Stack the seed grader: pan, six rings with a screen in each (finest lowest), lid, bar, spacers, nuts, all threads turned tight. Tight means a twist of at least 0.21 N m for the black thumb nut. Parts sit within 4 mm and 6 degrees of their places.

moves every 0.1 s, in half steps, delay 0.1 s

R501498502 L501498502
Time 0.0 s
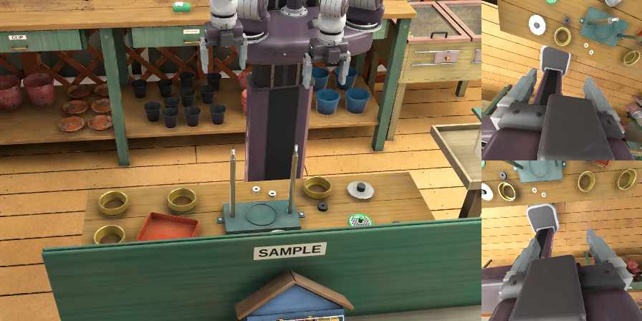C538 R491691594501600500403501477094e505587644 L560700592500600500403500477094e582596638

B503498499
B511491496
B522482491
B532474487
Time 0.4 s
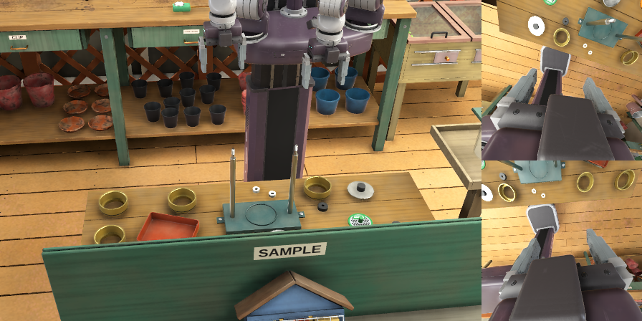C538 R488690592500600500402500478094e502587639 L557700589500600500402500478094e579596633

B540468484
R495504489 B546463481
B548460480
L502498504 B549460480
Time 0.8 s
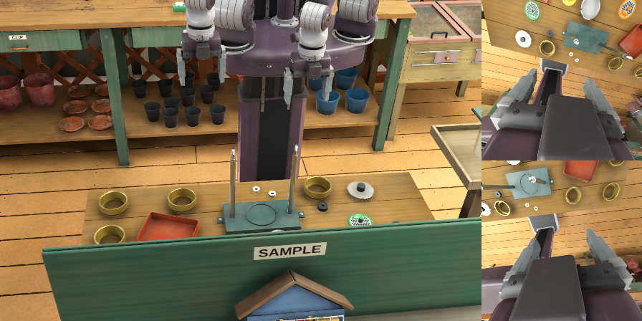C538 R472691572501600501401501483094e489587620 L541700565500600501401500483094e566596610

B545464482
B539468484
B532474487
B522482491
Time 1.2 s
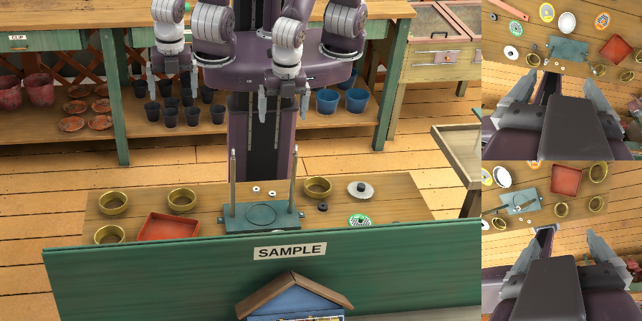C538 R457691555501600501401501488094e477587604 L525701545501600501401501488094e553596590

B511491495
hold
hold
hold
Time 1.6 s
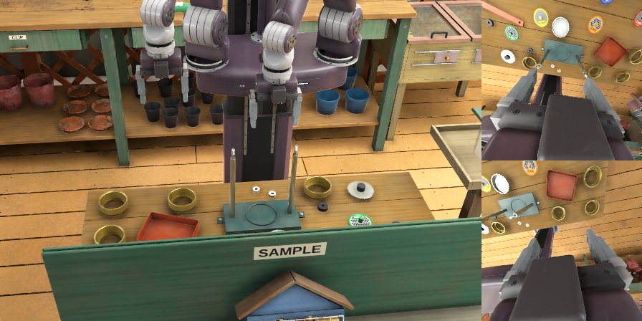C538 R455691554501600500401501489094e475587602 L523700543500600500401500489094e551595587

hold
hold
hold
hold
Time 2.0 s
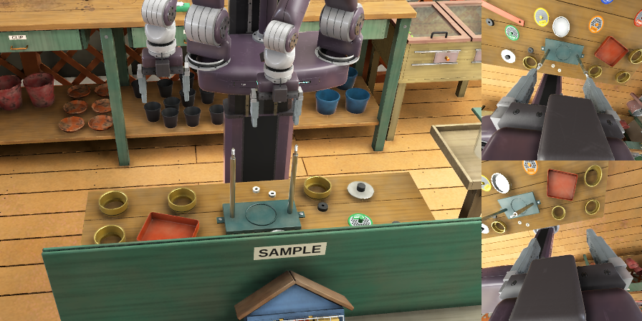C538 R454691553501600501401501489094e474587601 L523700543500600501401501489094e550596586

hold
hold
R504504503e500506500 L504506503e500506500
R501520502e500522500 L501520502e500522500
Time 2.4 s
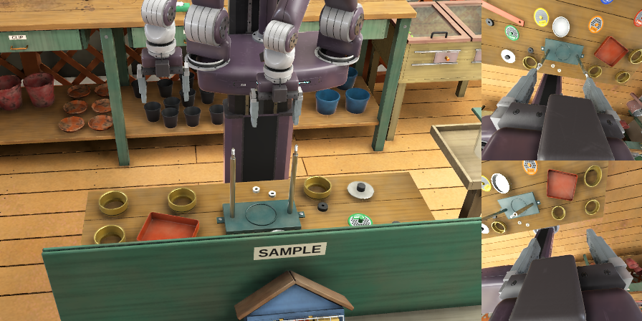C538 R455691554501600500401501489094e474587601 L523701543500600500401500489094e550596586

R501538502e499538498 L501538502e500538500
R501548502e498546496 L500546500e499546498
R503548501e498546496 L503548501e498546496
R503542501e500544500 L503542501e500542500
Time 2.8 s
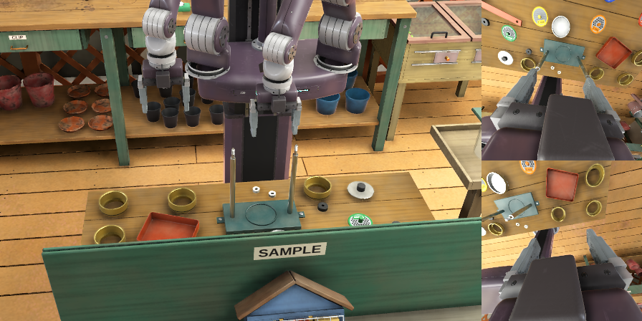C538 R454701554501600501401501489094e474596600 L523710543500600501401501489094e550605586

R503528501e503538507 L502530504e503536505
hold
R502500504
L503498501
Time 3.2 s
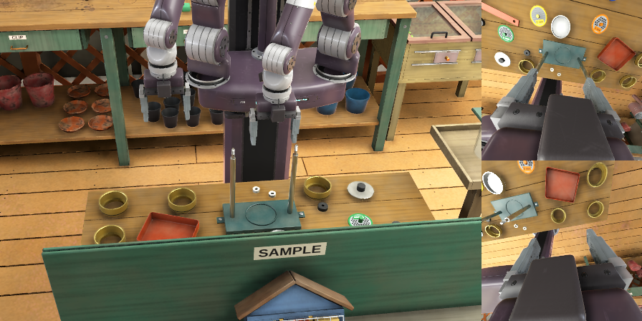C538 R455705554501600500401501489094e474601601 L523714543500600500401500489094e551610586

hold
hold
L503514496
L505534493
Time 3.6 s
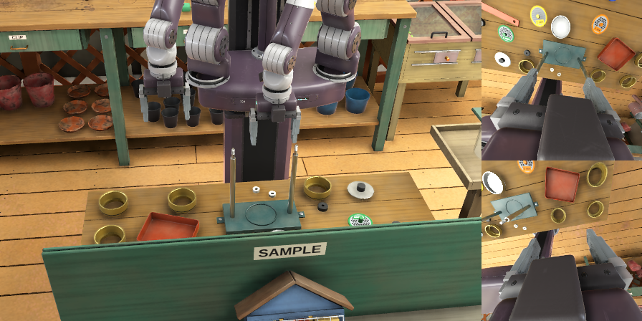C538 R454705554501600500401501489094e474601601 L523715543500600501401500489094e550610585

L510562484
L513584476
L514598473
L515600471
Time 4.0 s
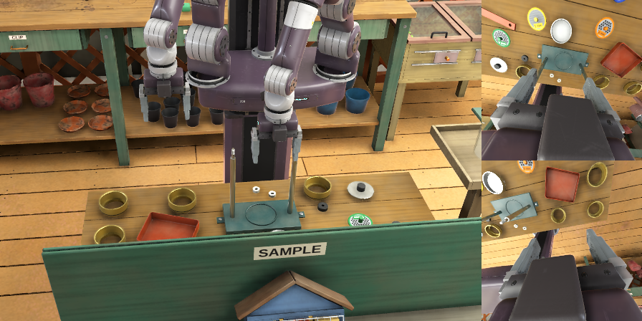C538 R454705554501600500401501489094e474601601 L525732538500600501401501489094e546619575

L515600471
L514600473
L514602473
L516602472
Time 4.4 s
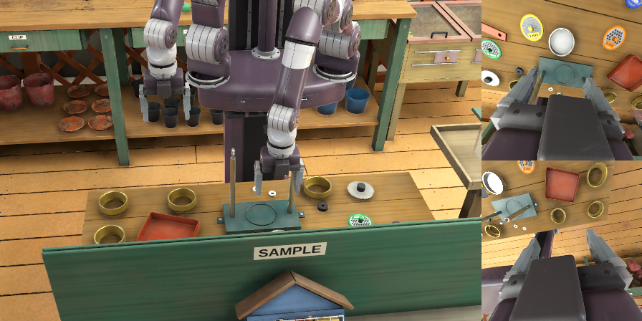C538 R454705554501600500401501489094e474601601 L528753532501600501401501489094e543635562

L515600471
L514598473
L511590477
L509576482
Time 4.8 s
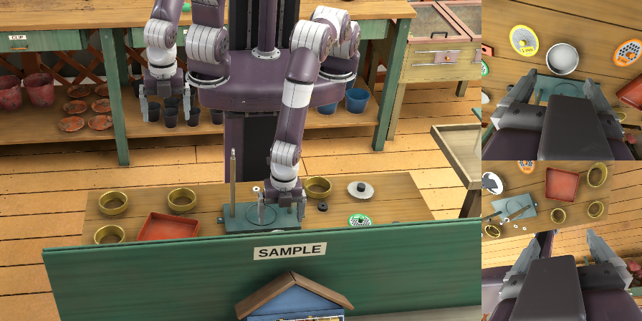C538 R454705554501600500401501489094e474601601 L530774526501600502401501489094e542653552

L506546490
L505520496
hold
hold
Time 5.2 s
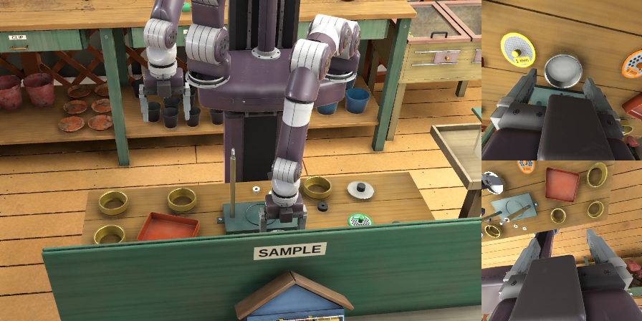C538 R454705554501600500401501489094e474600601 L531781524500600501401500489094e542659550

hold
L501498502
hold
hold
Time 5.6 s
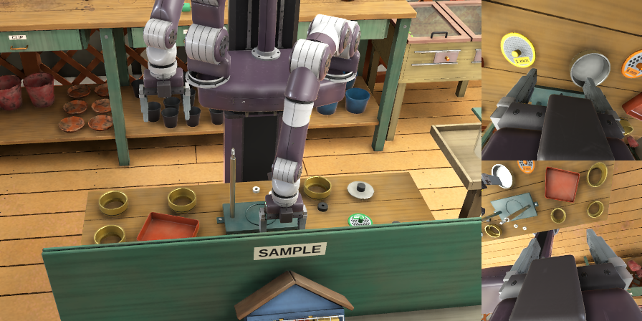C538 R454705554501600500401501489094e474601601 L531781524500600501401500489094e542659550

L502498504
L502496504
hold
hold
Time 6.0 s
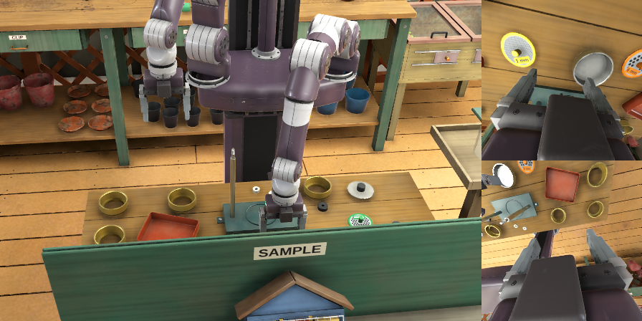C538 R454705554501600500401501489094e474601601 L531780525500600501401500489094e542659551

hold
L493494499
L480490494
L458486487500498500500
L441488479
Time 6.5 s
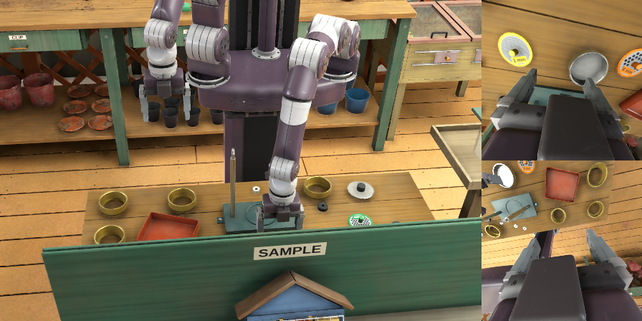C538 R455705554501600500401501489094e474601601 L526779523500600501401500488094e540659551

L441500479
L449510482
L469510491
L488506497
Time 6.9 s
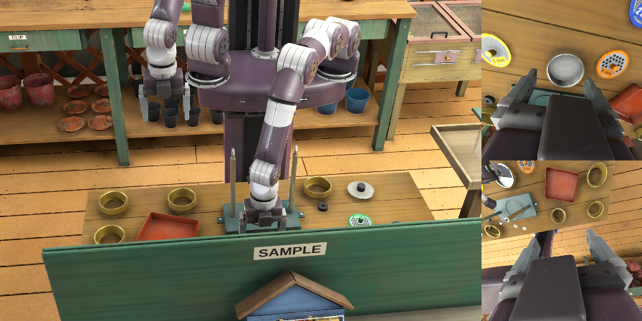C538 R454705554501600500401501489094e474601601 L516780519501600501401501488094e534664552

hold
L501500502
hold
hold
L501512502
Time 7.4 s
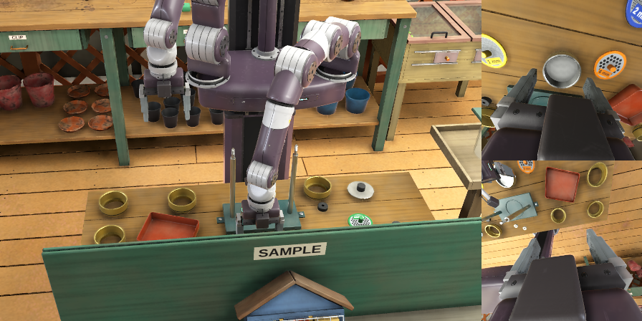C538 R454705554501600500401501489094e474601601 L515780519500600501401501488094e534665552

L501526502
L502532504
L501530502
L501528502
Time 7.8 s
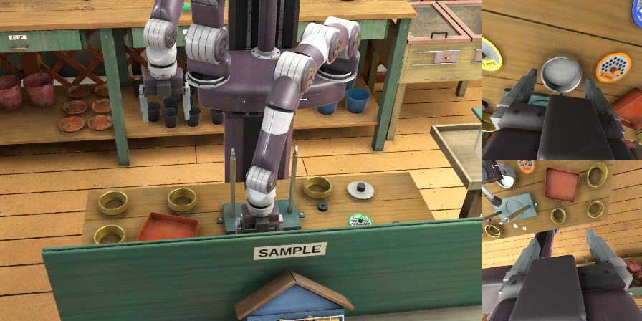C538 R454705554501600500401501489094e474601601 L515786519501600501401501488094e534671552

L501522502
L504512503
hold
hold
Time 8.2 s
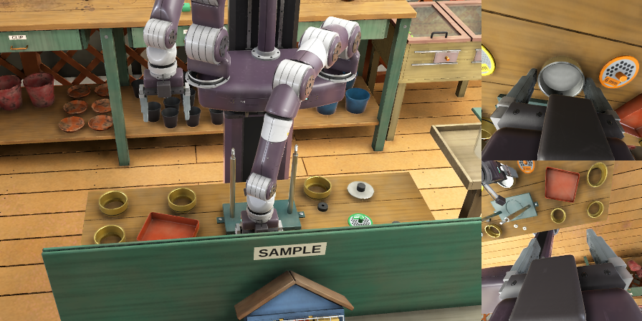C538 R454705554501600500401501489094e474601601 L515790519500600501401501488094e534674551

hold
L501498502500500500479
hold
hold
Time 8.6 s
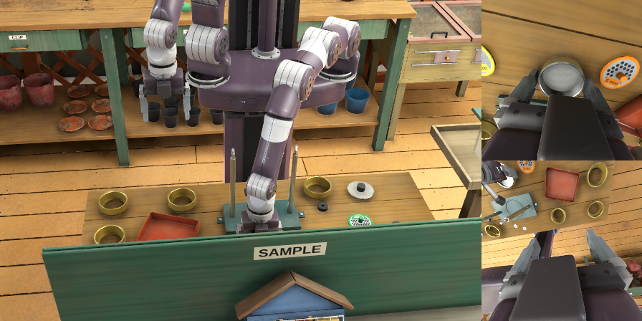C538 R454705554501600500401501489094e474601601 L515790519501600501401501488083e534674551

hold
R503506505 L501490502
R503520510500498500500 L501476502
R503546516500494500500 L503456505
R505574524500492500500 L506438513500502500500
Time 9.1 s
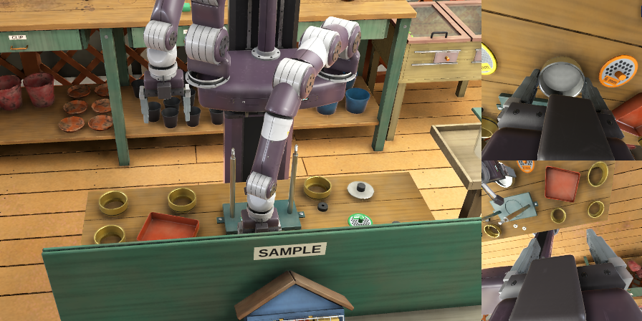C538 R454708555501600501401501488094e473601599 L515787519500600501401500488083e534669552

R506590530500492500500 L510436531500504500500
R506598530498490501500 L515448555500504500500
R506602530498490501500 L519464580
R507602532498490501500 L517478596
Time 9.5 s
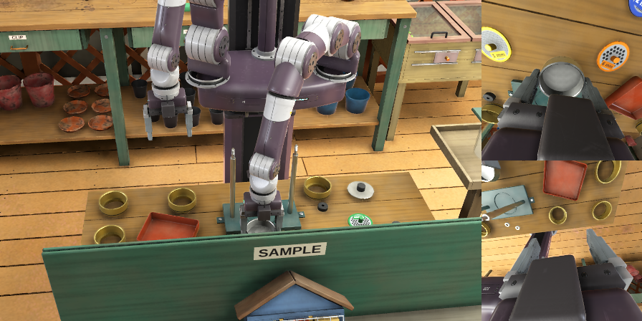C538 R455728560501600501402501481094e466608584 L518776527500600500400500490083e534655556

R505602529498490501500e461572432 L513494600e493474517
R505602524498492501500 L508512599
R503604521500494500500 L503526585502498499500
R502602514499494498500 L499536563
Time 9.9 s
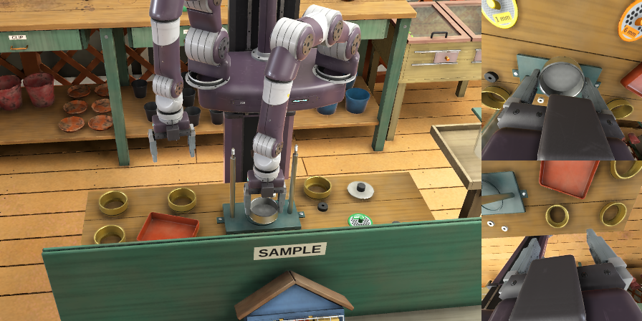C538 R456750566501600501403501475094e457626569 L520776547500600500401500490083e529651562

R504602509498498501500 L499536540500498500500
R508602503498502501500 L500520518500498500500
R514586502498508501500 L502506508
R518556500499516503500
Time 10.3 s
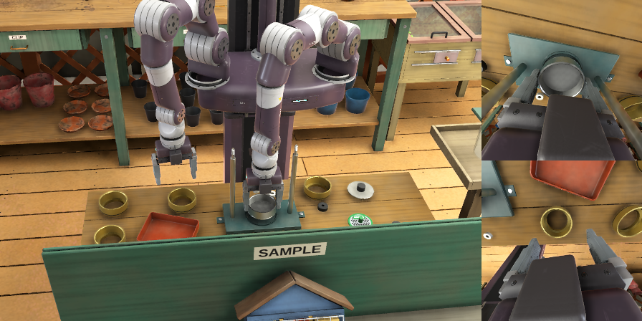C538 R457772567501600501403502475094e451647557 L519782553501600500401501488083e526655563

R519536498499520503500
R518524496498518501500
R513512498499510498500
R507504501499504498500
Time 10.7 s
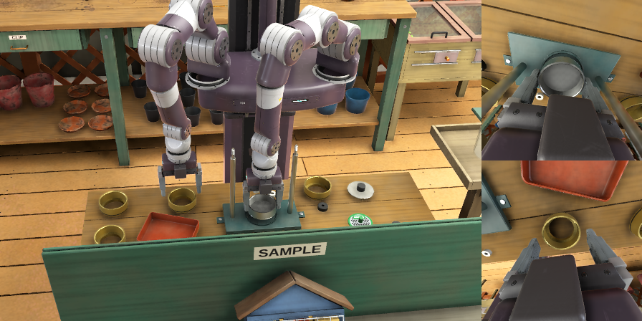C538 R460780566500600501401500487094e454654553 L519782554501600500401501488083e526655563

hold
hold
hold
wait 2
R504496503
